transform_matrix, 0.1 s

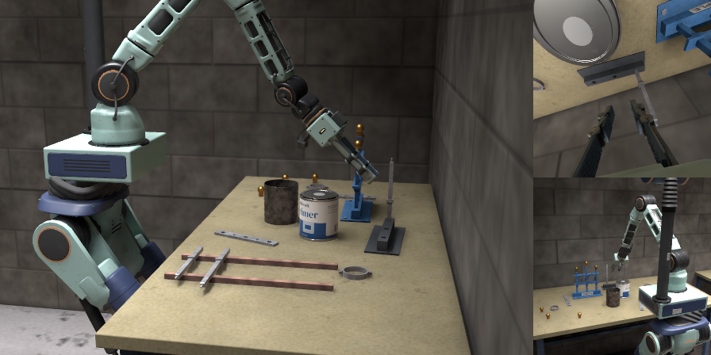R 647 77 169, 71 -8 -70, 11 99 -1, 36. Base. Camera 669 -1548 533, -16 96 -23, 99 17 0
matrix: -0.696 0.110 0.710 0.647 0.072 0.994 -0.083 0.077 -0.715 -0.006 -0.700 0.169; gripper: 0.036
base: 0.000 0.000 0.000

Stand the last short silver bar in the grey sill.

matrix: -0.695 0.109 0.710 0.647 0.073 0.994 -0.082 0.076 -0.715 -0.005 -0.699 0.169
base: 0.001 -0.031 -0.003
